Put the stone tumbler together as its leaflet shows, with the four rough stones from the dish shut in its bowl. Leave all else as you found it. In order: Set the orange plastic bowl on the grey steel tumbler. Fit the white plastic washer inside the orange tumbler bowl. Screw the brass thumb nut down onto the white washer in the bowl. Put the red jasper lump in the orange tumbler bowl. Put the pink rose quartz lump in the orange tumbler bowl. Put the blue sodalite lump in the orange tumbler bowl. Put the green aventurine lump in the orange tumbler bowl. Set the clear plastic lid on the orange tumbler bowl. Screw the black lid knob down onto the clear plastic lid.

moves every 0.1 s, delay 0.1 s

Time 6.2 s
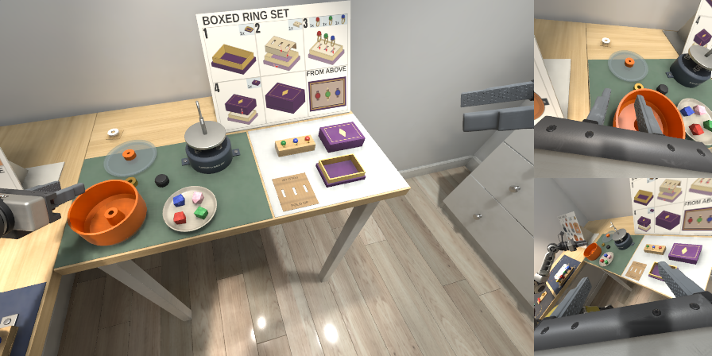C551 R564549319419546537553528580110e610577249 L401599320506557582600500493040e407586206

L500522500
L500519500
L500516500
L500514500
L500509499
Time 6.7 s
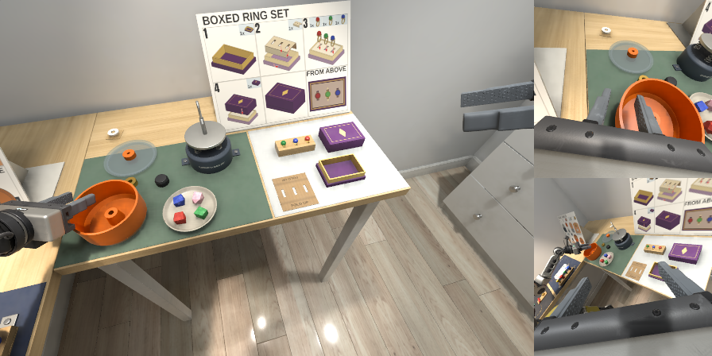C551 R564549319419546537553528580110e610577249 L401608320506557582600500492040e409588205

hold
L500500500
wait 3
L500500500500500500460
hold
hold
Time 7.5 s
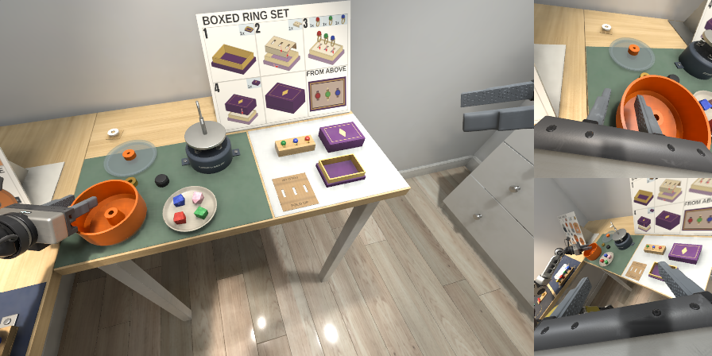C551 R564549319419546537553528580110e610577249 L401609320506557582600500492036e410588205

hold
hold
hold
L500493500
L501480501
L505465505500502499500
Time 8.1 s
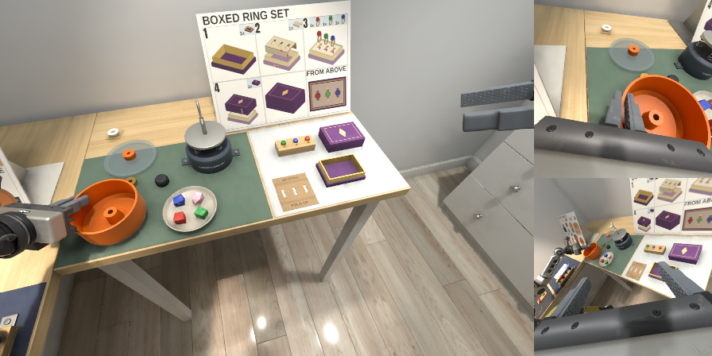C551 R564549319419546537553528580110e610577249 L401606320506557582600500492007e409587205

L510455511500504499500
L517452519500505500500
L523454525500505500500
L527459530500505500500
L529462532500505499500
